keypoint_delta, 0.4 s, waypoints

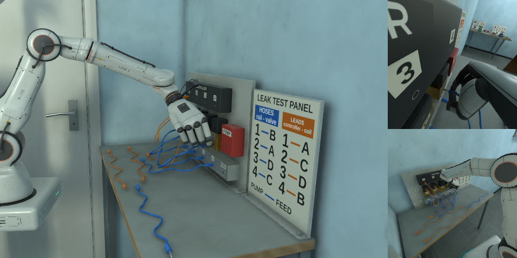R 51 316 1168, 38 92 14, 36 -1 -93, 0, tips 23 54 155, 26 79 157, 9 64 89, -15 61 79, -31 59 72. Base. Camera 436, 0 21 98, 100 -2 0

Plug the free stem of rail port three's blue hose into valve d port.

R506498503510495508513495499t507528483i506474482m500500500r500500499l501499501 B500500500
